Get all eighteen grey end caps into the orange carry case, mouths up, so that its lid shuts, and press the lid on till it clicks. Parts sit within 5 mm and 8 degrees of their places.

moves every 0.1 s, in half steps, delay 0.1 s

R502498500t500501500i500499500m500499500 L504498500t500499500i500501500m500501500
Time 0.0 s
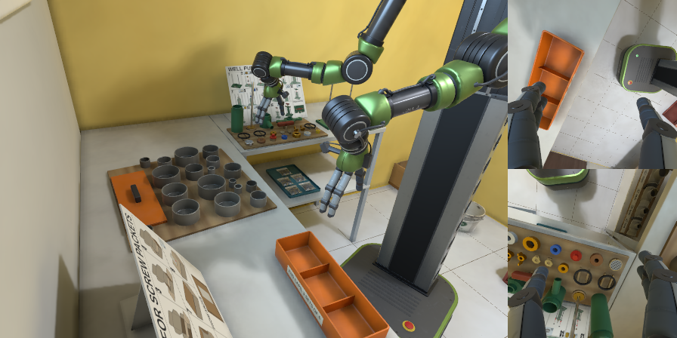C530 R527623575500600500429500430126t500425646i512574647m488574647e596560535 L564612413500600500571500570126t500575645i512426647m488426647e630529426

R496496488500504506500t500509500i500491500m500491500 L508506500498500504500t500491500i500509500m500509500
R484496470502510514500t500512500i500488500m500488500 L516516498496500508500t500488500i500512500m500512500
R465490439502520528500t500511499i500489499m500489499 L530534494494500514500t500489500i500511500m500511500
R449484407503532540500t500510499i500490499m500490499 L546550489492500520500t500489500i500511500m500511500
R442476385501544548500t500511500i500489500m500489500 L564558491490502524500t500489500i500511500m500511500
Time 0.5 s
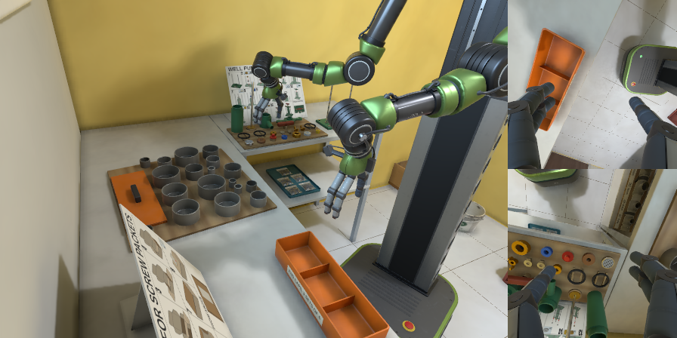C530 R521622567487599502423491437102t500439645i512559647m488559647e599561533 L567617412494600497571506570104t500561646i512440647m488440647e638538428

R446470375499550548500t500512500i500488500m500488500 L582556493490504522500t500489500i500511500m500511500
R452464377495556548500t500512500i500488500m500488500 L594548499490504518500t500489500i500511500m500511500
R458460379491558546500t500512500i500488500m500488500 L602542504492506514500t500489500i500511500m500511500
R466454383487562544500t500512500i500488500m500488500 L608536508492506512500t500489500i500511500m500511500
R474450386483562540500t500512500i500488500m500488500 L612530510492508510500t500489500i500511500m500511500
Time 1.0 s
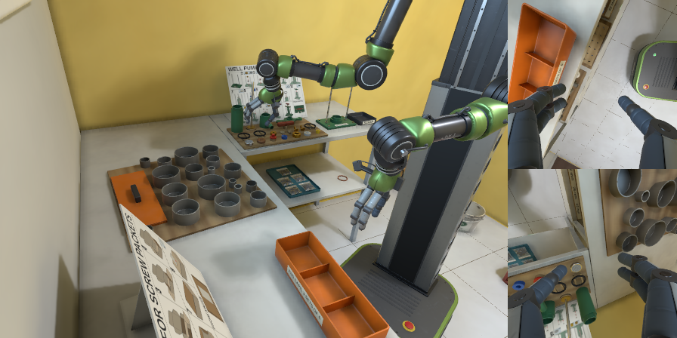C530 R510615541457590511412462471066t500458645i512541647m488541647e605562527 L585627412481598491572520567069t500544646i512457647m488457647e663556435

R484446388479566536500t500512500i500488500m500488500 L618524514492508510500t500489500i500512500m500512500
R494442392474568530500t500512500i500488500m500488500 L622518516492508508500t500489500i500511500m500511500
R506440396470570524500t500501500i500499500m500499500 L624510520492508508500t500492498i500506499m500506499
R514438400468570518500t500509498i500493499m500493499 L626504522494508506500t500496500i500503500m500503500
R524438402466570513500t500505500i500496500m500496500 L628496524494508504500t500493499i500505499m500505499
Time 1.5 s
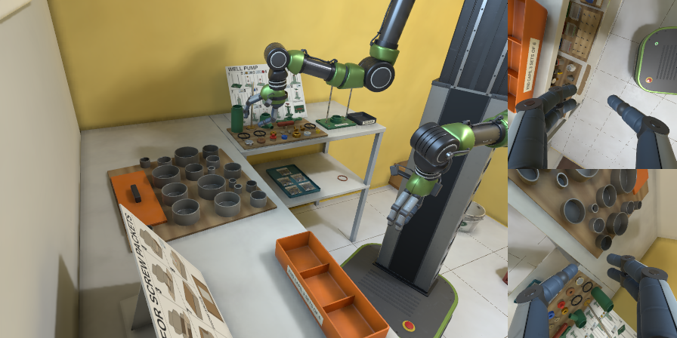C530 R509603519447582521421443522042t500470645i512529647m488529647e608563525 L610631415474596487574528561042t500530645i512470646m488470646e691563445

R535438405464572507500i500495500m500495500 L630492528494508502500t500486497i500511498m500511498
R545436409462572501500t500504499i500496499m500496499 L628484530492508504500t500496499i500503499m500503499
R553434413460570495500t500514495i500488497m500488497 L627478532492508504500t500505501i500498501m500498501
R559430415460568489500t500504499i500497499m500497499 L622470530492508506500
R567426417460566483500t500496502i500502501m500502501 L616464530492506506500
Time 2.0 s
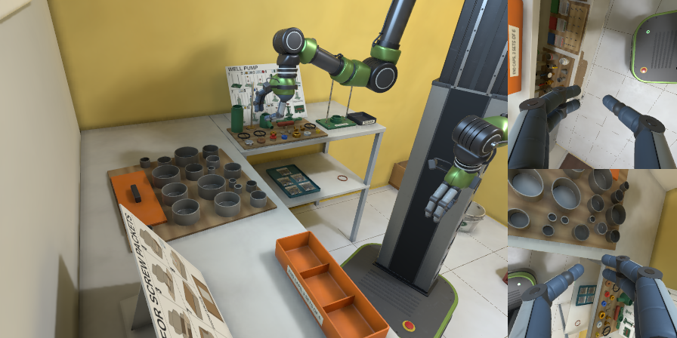C530 R519589498461589523449458575020t500482643i512519645m488519645e609563523 L639627422469594484577534554038t500528645i512473647m488473647e718562456

R573422421460564479500 L612456528490506508500
R579420425460562475500 L608450528490508508500i500499500m500499500
R585416431460560469500 L606444528490508508500
R591412437461556465500 L602438530490508508500
R587418449465548467500 L588440529490506506500
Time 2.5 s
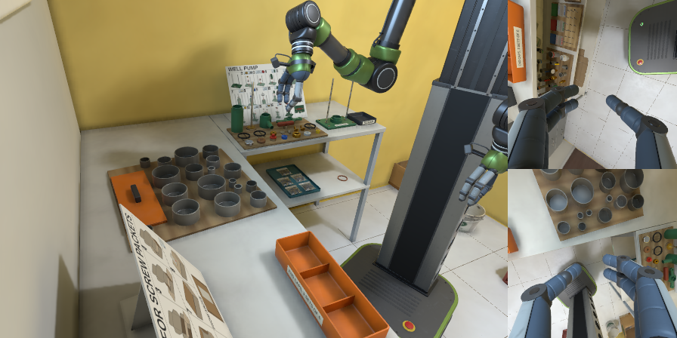C530 R537572482488599508483490598030t500476646i512523646m488523646e608563521 L661615428463591480577542548040t500529645i512472647m488472647e741551470

R575434465476536470500 L570448523492506504500
R554456479484522478500 L544464513494504502500
L522482506496502502500
L508494502
hold
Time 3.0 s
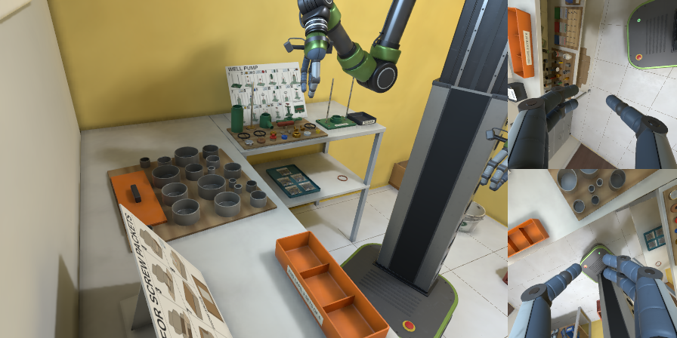C530 R546564478500600500495500600030t500476646i512523646m488523646e607563521 L668610430461589477577545545040t500529645i512472647m488472647e751543477

hold
hold
hold
hold
hold
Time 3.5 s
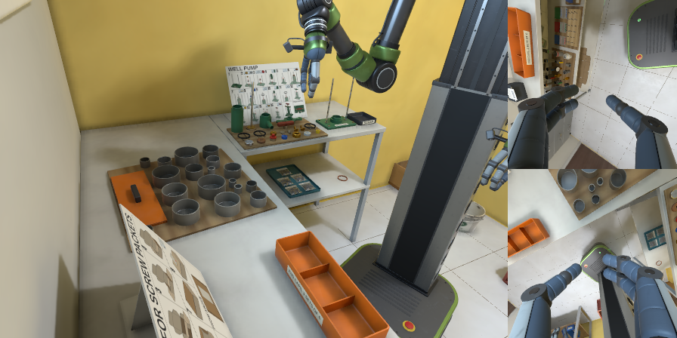C530 R546565478500600500495500600030t500476646i512523646m488523646e607563521 L668610431461589477577545545040t500529645i512472647m488472647e751542477

R502498502
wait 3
B502497500
B509491500
B518481500
B527471500
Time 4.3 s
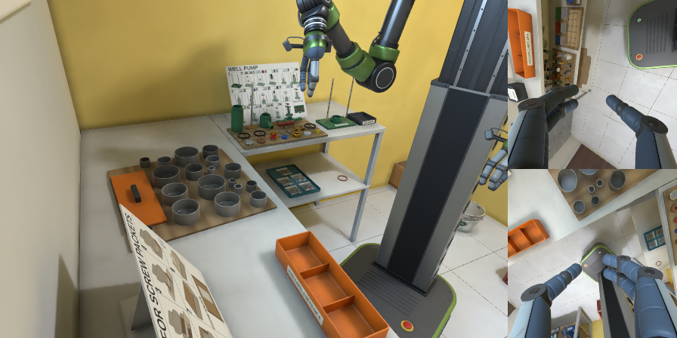C530 R543563479499600500495500600030t500476646i512523646m488523646e602563521 L665610431460589477577546545040t500529645i512472647m488472647e746542477

B534463499
B540457499
B543452499
B545450500
B545451500
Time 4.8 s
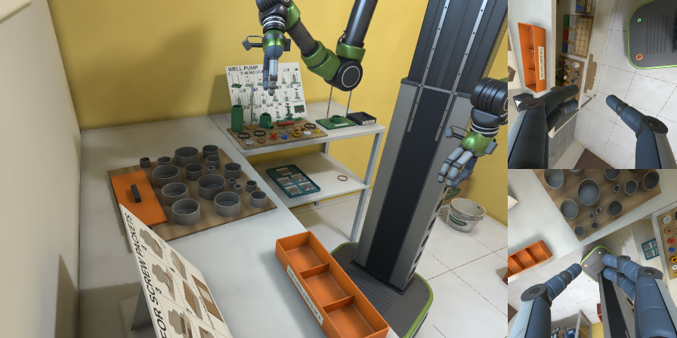C530 R507565481500600500495500600030t500476646i512523646m488523646e573563523 L629610433461589477577545544040t500529645i512472647m488472647e716542479

B543453500
B539457499
B533464499
B526472500
B518481500
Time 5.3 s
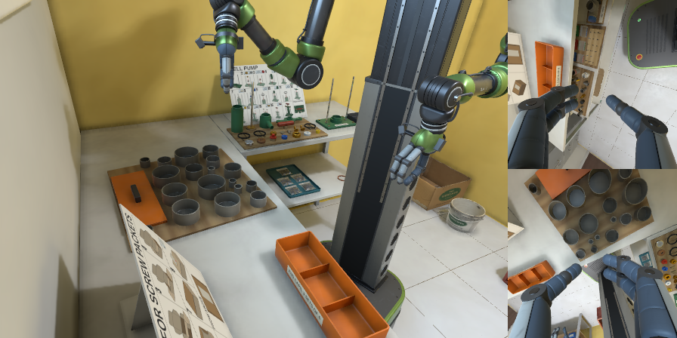C530 R481565483501600500495500600030t500476646i512523646m488523646e545563525 L603610434461589477578545544040t500529645i512472647m488472647e689542480

B509490500
hold
hold
hold
hold
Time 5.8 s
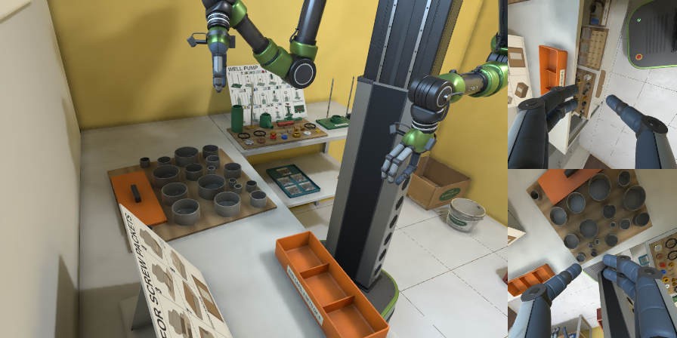C530 R481564483500600500495500600030t500476646i512523646m488523646e542563525 L603610434460589477577546544040t500529645i512472647m488472647e686542480

hold
hold
hold
hold
hold
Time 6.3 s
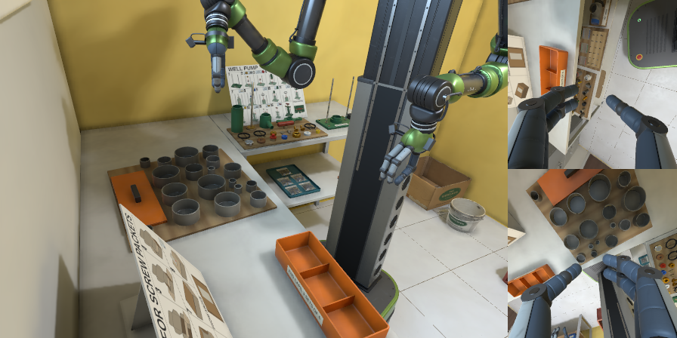C530 R480565483500600500495500600030t500476646i512523646m488523646e542563525 L602610434461589477577545544040t500529645i512472647m488472647e685542480

hold
R502502500 L502504500
R500512500e500512500 L500512500e500512500
R500526500e500526500 L500524500e500526500
R500538502e498540500 L500538502e500540500
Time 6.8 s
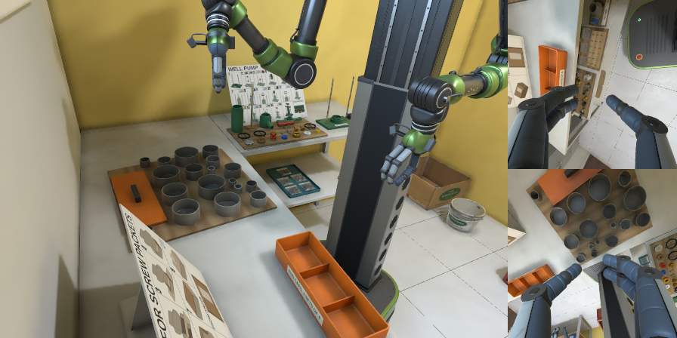C530 R480567483500600500495500600030t500476646i512523646m488523646e542564525 L602612434461589477577545544040t500529645i512472647m488472647e685544480

R502548502e500548500 L500548502e500548500
R502558502e504552502 L502560500e500552498
R502564500e508554502 L502564500e498554500
R502560500e506554502 L502560500e500554500
R502556500e502554500 L500554502e500554500
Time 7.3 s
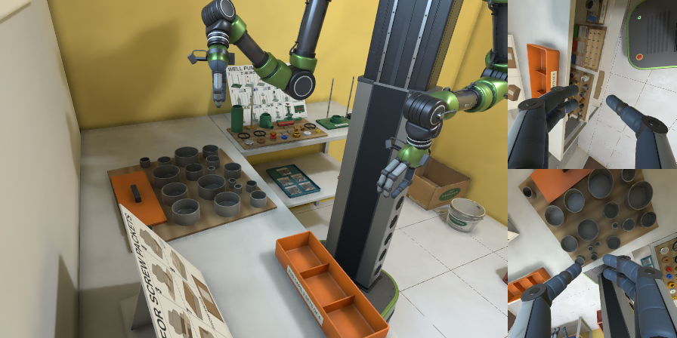C530 R480579483500600500495500600030t500476646i512523646m488523646e543575525 L602625434461589477577545544040t500529645i512472647m488472647e685555480

R500552502e500554500 L500552502e500554500
R500554502e500554500 L500554500e500554500
R500550502e498554500 L502552500e500554500
R502552500e500554500 L502554500e500554500
R502550500e498554498 L502550500e500554500
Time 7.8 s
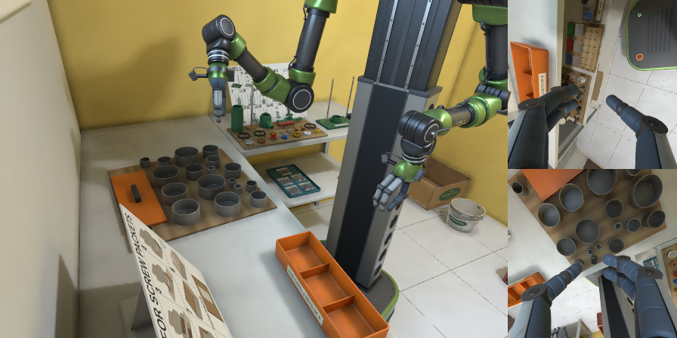C530 R480591483500600500495500600030t500476646i512523646m488523646e543586525 L602636434461589477577545544040t500529645i512472647m488472647e685566480

R502552500e500554500 L502552500e500554500
R502554500e500554500 L500554500e500554500
R500554500e500554500 L500556502e500554500
R500554500e500554500 L500554502e500554500
R500552502e500554500 L502552502e500554500
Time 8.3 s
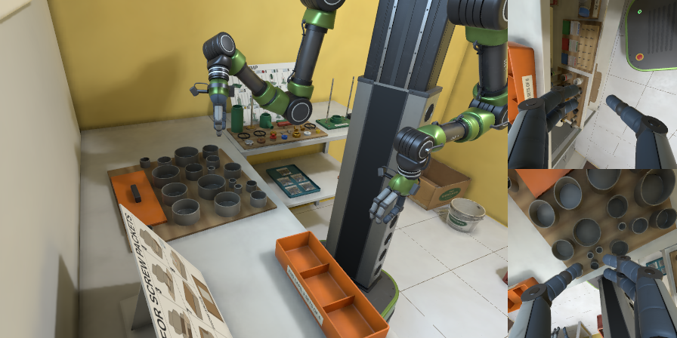C530 R480602483500600500495500600030t500476646i512523646m488523646e543597525 L602647434461589478577545544040t500529645i512472647m488472647e685577480

R502550502e498554500 L502550500e500554500
R502552502e500554500 L502554500e500554500
R502552500e500554500 L500552500e500554500
R500554500e500554500 L500554500e500554500
R500552500e498554500 L500550500e500554500
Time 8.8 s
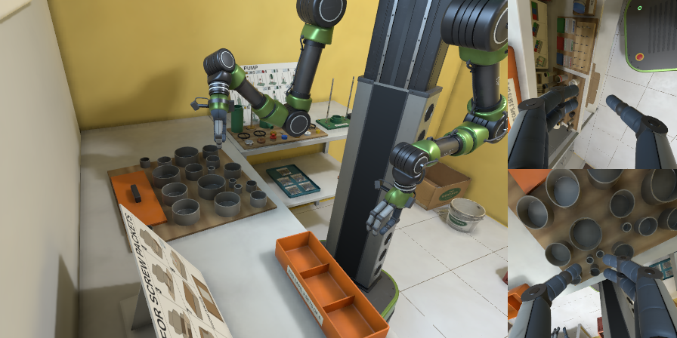C530 R480612483500600500495500600030t500476646i512523646m488523646e543609525 L602657434461589477577545544040t500529645i512472647m488472647e685589480

R500546500e494554498 L502546500e502554500
R502536500e492548496 L502536502e502548500
R502522500e494534498 L502524502e502534500
hold
L500504500
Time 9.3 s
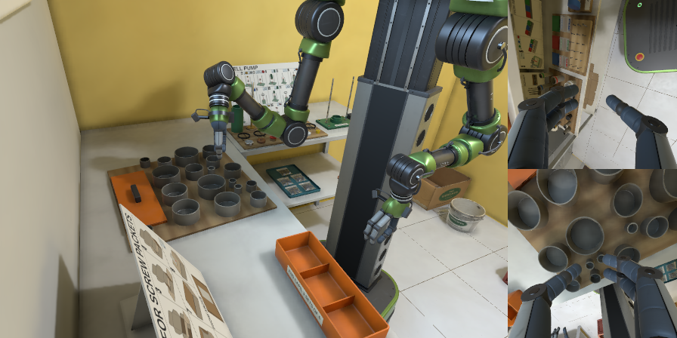C530 R480619483500600500495500600030t500476646i512523646m488523646e541617525 L602664434461589478577545544040t500529645i512472647m488472647e686597480

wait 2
R510508502500502500500t500494500i500506500m500506500
R524518502
R546532501500506500500
R566546501500508500500
R586560503500510500500
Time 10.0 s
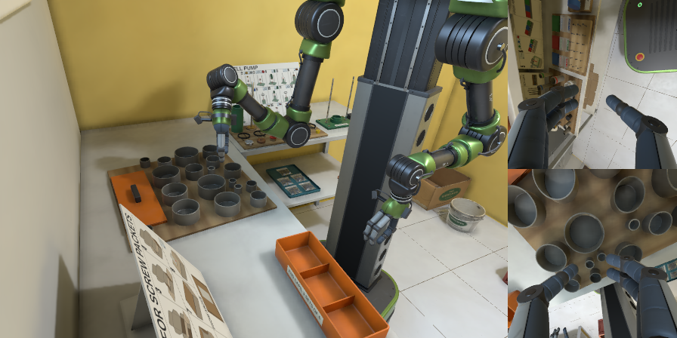C530 R484623483500600500497500600041t500470646i512529646m488529646e550618528 L602665434461589478577545544040t500529645i512472647m488472647e685597480

R596568503500512500500
R596568503500512500500
R586564503500512500500
R562554503
R540542501
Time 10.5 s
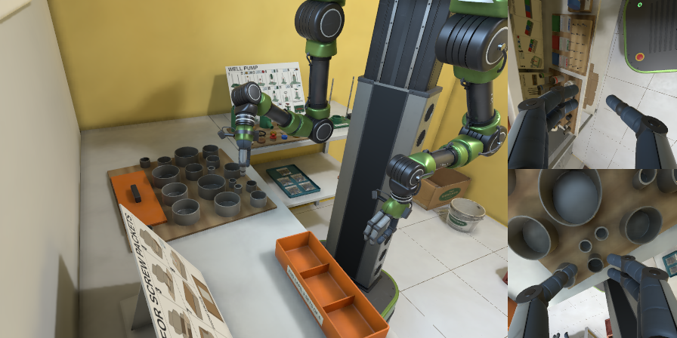C530 R503636483500600500505500600042t500470646i512529646m488529646e573617540 L602665434461589477577545544040t500529645i512472647m488472647e685597480

R518526500
hold
hold
hold
hold
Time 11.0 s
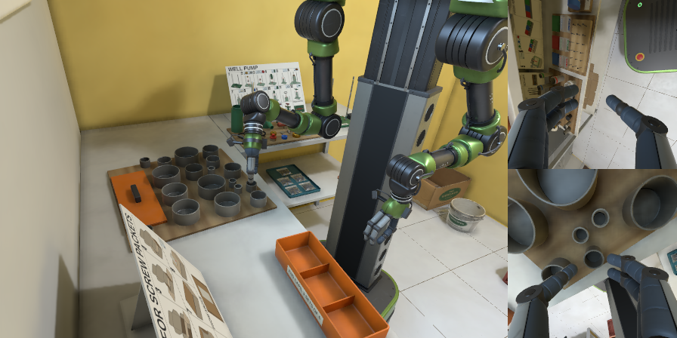C530 R507640483500600500506500600042t500470646i512529646m488529646e576616542 L602665434461589477577545544040t500529645i512472647m488472647e685597480

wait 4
R498500498500502500500
hold
hold
hold
R502510502
R502520502
